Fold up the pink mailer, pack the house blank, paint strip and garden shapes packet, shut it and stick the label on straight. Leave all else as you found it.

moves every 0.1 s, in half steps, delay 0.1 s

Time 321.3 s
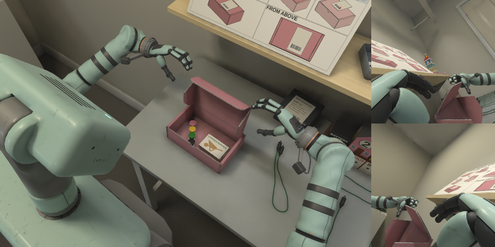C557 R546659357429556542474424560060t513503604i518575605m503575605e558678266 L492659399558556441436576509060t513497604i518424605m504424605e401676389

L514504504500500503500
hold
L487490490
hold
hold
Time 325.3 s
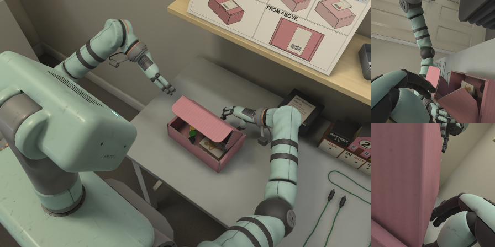C557 R534702380463593508430467563040t513513604i517566605m503566605e551672293 L483667393555583503455527585060t513497604i518424605m503424605e391671391

hold
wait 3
R499496496
L502498496
R498496497
hold
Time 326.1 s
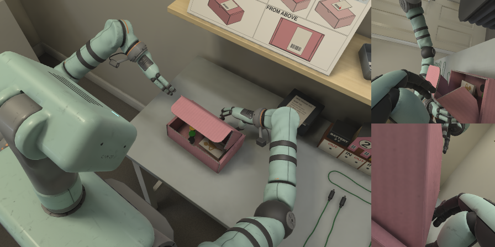C557 R534702380463593508430466563040t513513604i517566605m503566605e551672293 L483667393555583502455527585060t513497604i518424605m503424605e392671391

hold
R498496497500504500500 L505488478486472508500t500502500i500498500m500497500
R496496495500506500500 L513480459474444516500t500508500i500493500m500492500
L514476450470434517500t500510500i500492501m500489500e486490501
L515474452468432518500m500492500e493482508
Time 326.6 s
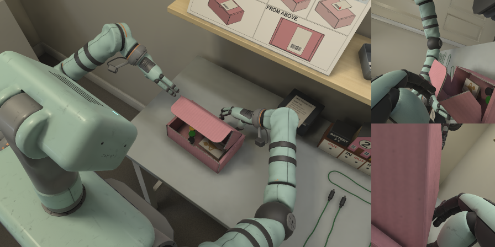C557 R533702380463593509431467564040t513513604i517566605m503566605e551672292 L484666389549587505437531571066t513500604i518421605m503421605e389670391

L518476452467432516500i500496500e507470518
L521478453467434516500e524464524
L532484451467434516500e555462527
R499496498 L544490447467434516500e585460527
L552494443467434516500e607458522
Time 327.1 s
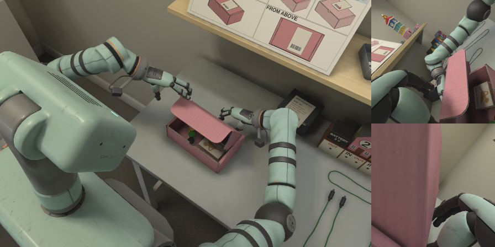C557 R533701380463593509431466564040t513513604i517566605m503566605e551672292 L491661375528596502404528501080t513508604i518414605m503414605e399659398

L557500444467434516500
L569512442470438517500
L574526446473444514500
L548534467483466508500
L517534492
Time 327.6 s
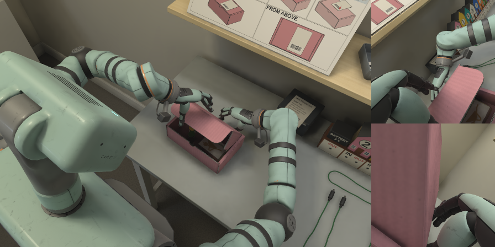C557 R533702380463593509431466564040t513513604i517566605m503566605e551672292 L509666361516598489417507445080t513508604i518414605m503414605e429650398

L503528507
L503526510502500496500
L500540503522500480500
L495556494542498463500
L497560493541498462500
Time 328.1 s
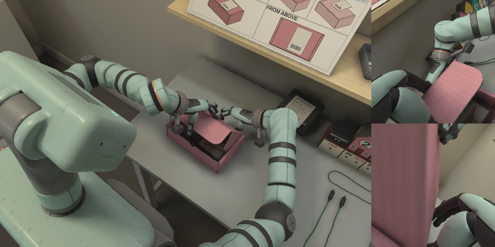C557 R533702380463593509431466564040t513513604i517566605m503566605e551672292 L511677362525597500420521444080t513509604i518414605m503413605e425663394

L503558500530500473500
L511546514503502498500t500494501i500504501m500503500
L517530522480502516500
L515520516478500517500t499492502i500506501m500505500
Ri501500500 L505518506487500513500i500506501
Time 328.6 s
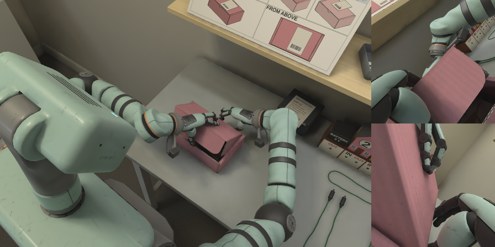C557 R533701380463593509431466565040t513513604i517566605m503566605e551672292 L513689365533594508422532446080t514508604i518413605m503414605e421668392

L500516500492500509500
L499514498491500507500
L499512498488500510500
L499512498486500514500t499497500i500501500m500501500
L498512497482502519500t500499500i500501500
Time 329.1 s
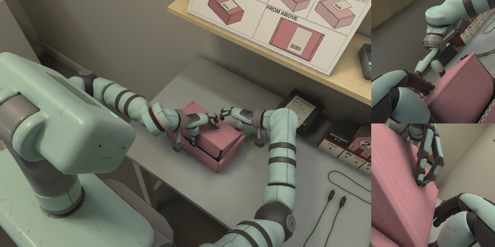C557 R533701380463593509431466565040t512513604i518565605m503566605e551672292 L513691365528596500420523444077t513506605i518417606m504416605e421668392

L496514495478502523500t500501500i500501500m500502501
L497510493476500524500i500499500m500501501
L495506491475500523500t499500500i500497499m500500501
L493502488479502519500t500501500i500494499m500499501
L493498491487502513500t500504498i500492497m500496500
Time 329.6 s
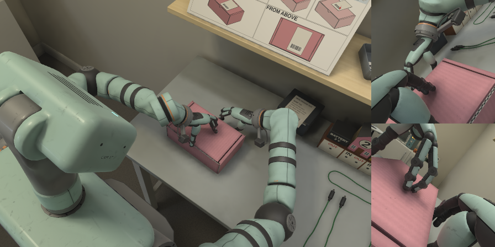C557 R533702380463593509431466565040t512513604i518565605m503566605e551672292 L512693363511598481419498442080t514508604i518418606m503412604e424663394

Lt500504498m501496500
L498502494
L499502496498500501500t499501500m501499501
L499502496i500499499
Ri499500500
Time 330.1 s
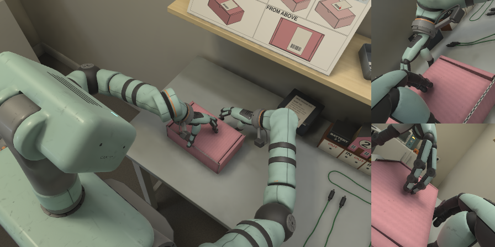C557 R533701380463593509431466565040t512513604i518565605m503566605e551672292 L511692362508597479419494442080t513512602i518410604m503408604e425663394

Lm501500501
R503492498501502502500t500503500i500497500m500497500 L498498497498504501500t500496502i499500501m501503502
R519460498504514502500t500505500i500495500m500495500 L493476503498512497500t500494502i499501501m501506501
R535430495508526501500i500495500m500495500 L486454514500522490500i500503502m500507501
R536422487511536501500t500504500i500495500m500495500 L480460523503536482500t500494501i500505502m500506500
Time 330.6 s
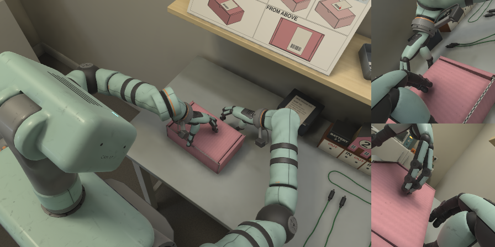C557 R536696380463592514437464569033t513516604i517562605m503562605e554672288 L510689363509597478415496447080t513509604i518410604m504411605e421661396

R535430480514546502500t500504500m500496500 L475480530506548475500m500505500
R539454479518554503500t501508499i500494499m500497499 L473490534506554472500t500495500i500503501m500505500
R546476481521560504500t500501500i500499500m500499500 L476492537506554472500t500496500i500504500m500505500
R550486483521562504500t500505499i500496499m500497499e486544434 L478492536507554471500t500496500m500505500
R550490483521562504500t500498500i500502500m500500501e475550446 L478492536507556471500t500496500i500503500m500505500
